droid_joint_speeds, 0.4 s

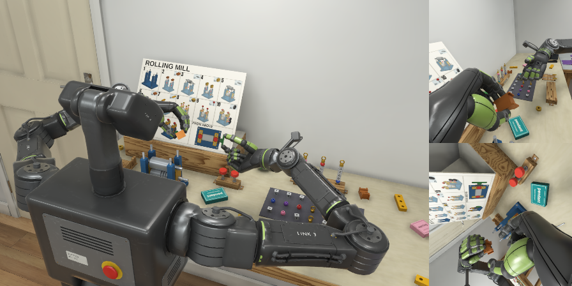R joints 69 69 -66 116 134 -34 110, 459 -109 240, 10 94 32, 37 27 -89, 28, tips 15 17 124, 15 77 125, 6 44 74, -10 40 66, -22 39 60. L joints 79 49 -63 99 124 -52 -4, 466 56 240, -24 -61 -75, -59 71 -39, 22, tips 15 -30 124, 21 -66 125, 4 -66 125, -12 -61 122, -27 -63 109. Torso joints 366. Base. Camera -482 -411 821, 81 29 -51, 35 -94 2

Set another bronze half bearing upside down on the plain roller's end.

[0.00, 0.00, 0.00, 0.00, 0.00, 0.00, 0.00, 0.71, 0.000, 0.000, 0.000, 0.000, 0.000, 0.000, 0.000, 0.000, 0.000, 0.000, 0.000, 0.000, 0.000, 0.000, 0.000, 0.29, -0.04, -0.06, -0.31, -0.07, -0.91, -0.83, 0.93, 0.000, 0.000, 0.000, 0.000, 0.000, 0.000, 0.000, 0.000, 0.000, 0.000, 0.000, 0.000, 0.000, 0.000, 0.000, 0.001, 0.000, 0.000, 0.000]
